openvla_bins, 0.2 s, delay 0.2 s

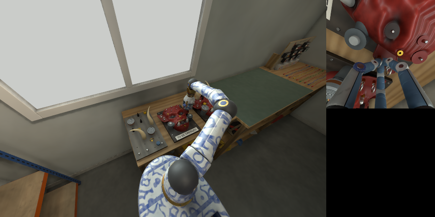R 211 0 944, 1 69 72, -45 -64 62, 0, tips 0 -6 147, 7 4 147, -6 3 146. Base. Camera 1612, 0 -69 -72

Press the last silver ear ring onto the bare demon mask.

128 130 130 128 128 128 0 128 133 125 122 124 123 133 124 123 128 128 128
